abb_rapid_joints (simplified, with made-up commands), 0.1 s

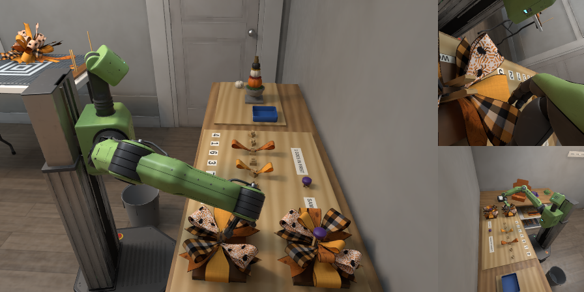R joints -31 126 75 81 27, 482 -390 919, 42 25 -87, -45 89 4, 76, tips 15 1 124, 24 92 125, 7 92 125, -10 40 66. Torso joints 478. Base. Camera 320 -1043 1593, 11 83 -54, 99 -14 0
MoveAbsJ [-31.2,126.5,74.8,81.4,27.2], v10, fine, tool0;
g_MoveTo 76.3;
Set_thumb [15.5,0.8,124.1];
Set_index [23.9,92.0,125.1];
Set_middle [6.6,92.4,125.1];
Set_ring [-10.1,40.0,65.6];
Set_torso [478.3];
Set_base [0.0,0.0,0.0];

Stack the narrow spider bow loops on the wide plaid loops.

MoveAbsJ [-31.1,126.3,75.0,81.2,27.1], v200, fine, tool0;
g_MoveTo 76.6;
Set_thumb [15.6,0.3,124.0];
Set_index [24.0,91.7,125.1];
Set_middle [6.5,92.6,125.1];
Set_ring [-10.1,40.0,65.7];
Set_torso [504.6];
